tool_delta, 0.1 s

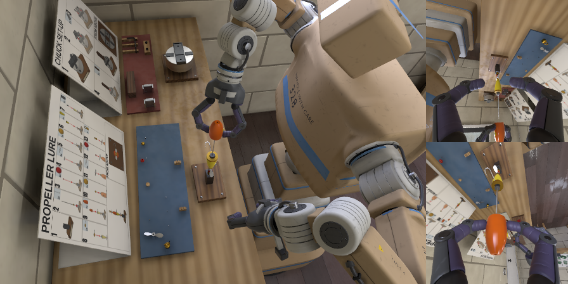R 57 664 448, -12 88 -46, 97 0 -26, 29, tips 0 -24 129, 0 22 130. L 139 728 279, -22 87 45, -90 0 -43, 40, tips 0 29 130, 0 -28 131. Base. Camera 944, 6 84 54, 100 -8 0

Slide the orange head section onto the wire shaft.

R506500511500500501485t500507497i500489495 L500500500500500500499t500499500i500501500 B500500500
